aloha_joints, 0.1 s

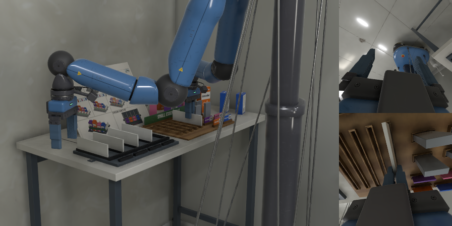R joints 54 5 85 0 -89 -30, 308 -527 45, 0 0 -100, -41 -91 0, 9. L joints 15 13 97 0 -110 -15, 495 328 175, 0 0 -100, 0 -100 0, 94. Torso joints 832. Base. Camera -177 1686 640, 24 -94 -25, -97 -25 0
[0.264, 0.228, 1.699, 0.000, -1.923, -0.264, 1.00, 0.939, 0.084, 1.475, -0.001, -1.556, -0.516, 0.10, 0.832, 0.000, 0.000, 0.000]

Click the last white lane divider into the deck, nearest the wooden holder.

[0.264, 0.228, 1.699, -0.001, -1.923, -0.264, 1.00, 0.939, 0.084, 1.475, -0.001, -1.556, -0.516, 0.00, 0.832, 0.000, 0.000, 0.000]
